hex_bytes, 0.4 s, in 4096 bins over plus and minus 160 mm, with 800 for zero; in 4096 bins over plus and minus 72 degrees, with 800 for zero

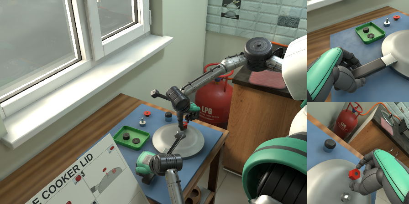R 109 749 940, 1 100 0, 52 0 85, 23, tips 15 21 125, 15 74 125, 6 43 73, -10 40 66, -21 39 59. L -15 774 725, 19 91 36, 84 4 -54, 26, tips 15 -25 124, 20 -66 126, 4 -66 125, -13 -65 121, -28 -63 109. Base. Camera 819, -1 56 83, 100 3 0

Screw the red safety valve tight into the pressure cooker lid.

7FB80080B8048022E8C41800800800800800800800800800800800800800800800800800800800800800E277EB80C80D8008008008078117FD800800800800800800800800800
